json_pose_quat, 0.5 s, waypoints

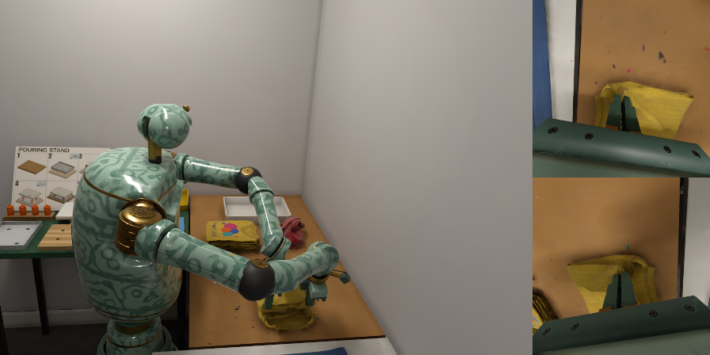R 561 -105 71, -2 32 -95, 8 -94 -32, 3. L 430 -116 69, -3 7 -100, -5 100 7, 4. Base. Camera 265 -1197 878, 11 93 -34, 99 -10 7
{"right": {"position": [0.561, -0.105, 0.071], "rotation": [0.161, -0.986, -0.042, 0.006], "gripper": 0.003}, "left": {"position": [0.430, -0.116, 0.069], "rotation": [0.012, 0.026, -0.999, -0.035], "gripper": 0.004}, "base": [0.000, 0.000, 0.000]}

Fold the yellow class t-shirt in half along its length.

{"right": {"position": [0.559, -0.114, 0.054], "rotation": [0.162, -0.986, -0.042, 0.006], "gripper": 0.001}, "left": {"position": [0.435, -0.123, 0.052], "gripper": 0.005}}
